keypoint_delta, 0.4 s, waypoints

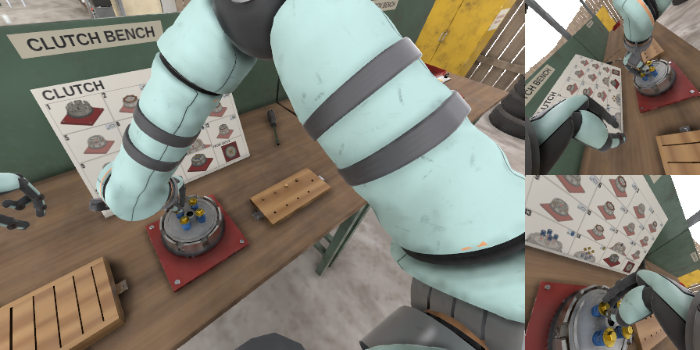R -174 426 310, 0 100 0, 9 0 100, 2, tips 4 33 102, 20 46 105, 6 49 106. L -364 330 210, 1 100 0, -39 1 -92, 5, tips 13 -27 105, 13 -52 106, 6 -37 62. Base. Head -29 41. Camera 551, 3 71 70, 100 -5 0

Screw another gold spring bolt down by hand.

R499501498500499503501500494t510511496i499494498m498490494 L500500500498500495501500503t500500500i500500500m500500500 B500500500
